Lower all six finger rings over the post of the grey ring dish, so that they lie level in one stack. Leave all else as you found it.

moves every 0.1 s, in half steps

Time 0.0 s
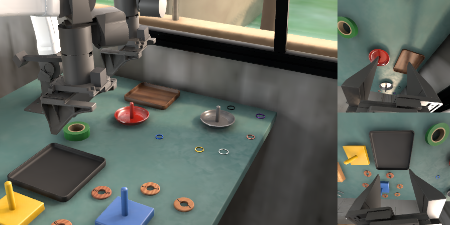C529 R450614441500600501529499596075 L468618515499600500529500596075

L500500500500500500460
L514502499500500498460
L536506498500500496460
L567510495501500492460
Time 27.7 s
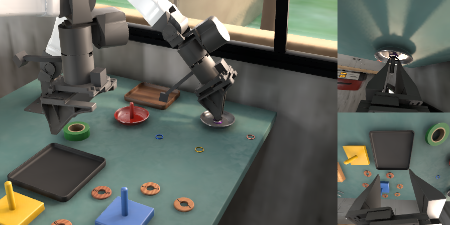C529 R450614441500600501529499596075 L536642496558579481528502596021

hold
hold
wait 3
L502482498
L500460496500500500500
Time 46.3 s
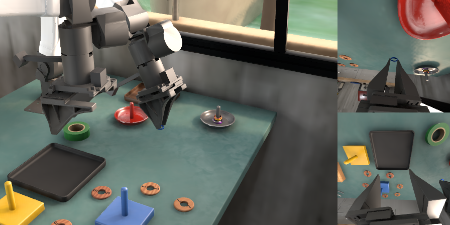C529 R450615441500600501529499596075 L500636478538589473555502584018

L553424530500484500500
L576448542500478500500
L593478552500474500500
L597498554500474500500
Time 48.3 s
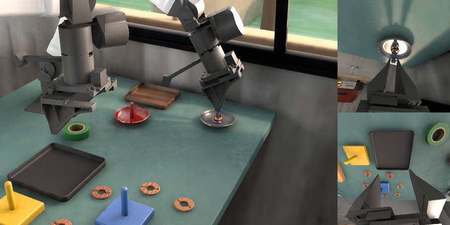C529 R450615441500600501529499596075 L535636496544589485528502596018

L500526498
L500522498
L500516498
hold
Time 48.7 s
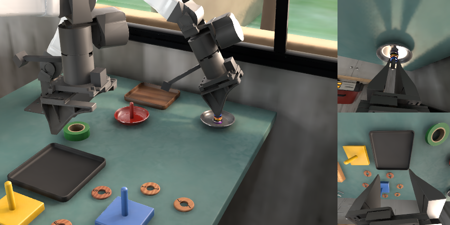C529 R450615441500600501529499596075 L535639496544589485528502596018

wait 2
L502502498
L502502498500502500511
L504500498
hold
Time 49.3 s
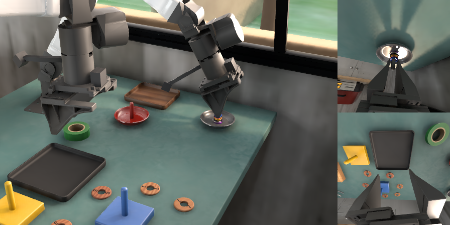C529 R450615441500600501529499596075 L536639496544589485528502596018

hold
hold
hold
hold
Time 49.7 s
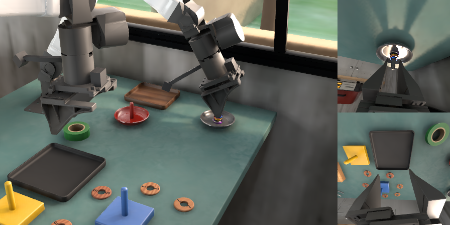C529 R450615441500600501529499596075 L536639496544589485528502596029

hold
L498478500
L498452502
L496416502500500502500
L492392503501500506540
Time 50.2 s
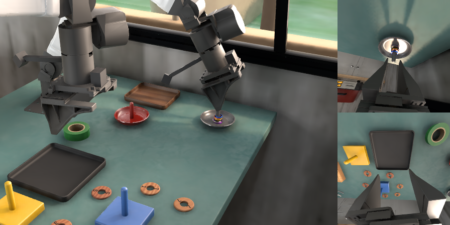C529 R450615441500600501529499596075 L536632496544589486528502596029

L471388509503500510540
L446398513505500515540
L432430519505500515519
L431460521503500510500
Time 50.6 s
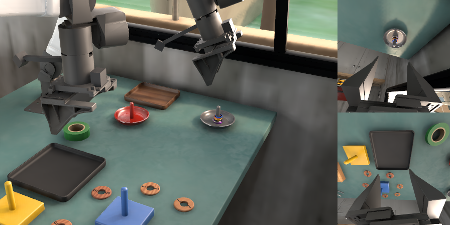C529 R450615441500600501529499596075 L528614499537592488528502596075

L442484516501500506500
L454494513
L471498509
hold
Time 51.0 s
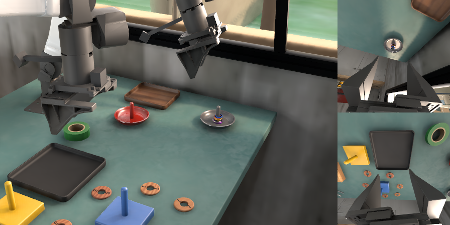C529 R450615441500600501529499596075 L519612501534593488528502596075

hold
hold
hold
L500498500500500500500
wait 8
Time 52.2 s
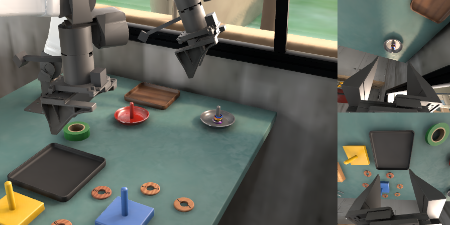C529 R450615441500600501529499596075 L519612501534593488528502596075

hold
hold
hold
hold
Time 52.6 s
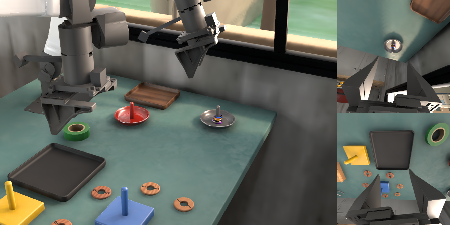C529 R450615441500600501529499596075 L519612501534593488528502596075

done
